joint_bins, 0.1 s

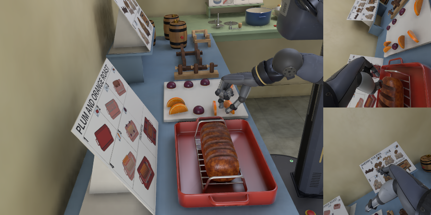R joints 38 67 -12 140 -125 59 -67, 480 -179 430, 42 84 -35, 90 -43 5, 96, tips 15 -12 123, 21 106 124, 4 106 125, -13 107 122, -28 104 102. L joints -42 39 50 127 80 -56 -61, 362 455 135, 44 22 -87, -70 69 -18, 4, tips 16 -32 123, 16 -58 123, 6 -44 73, -10 -41 65, -21 -39 59. Torso joints 766. Base. Camera 412 1250 591, 15 -86 -50, -99 -14 -6

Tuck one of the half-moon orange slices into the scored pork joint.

128 128 128 128 128 128 128 255 128 128 128 128 128 128 128 128 128 128 128 128 128 128 128 128 131 128 125 140 122 112 29 128 127 128 128 128 128 128 128 128 128 128 128 128 128 128 128 128 128 128
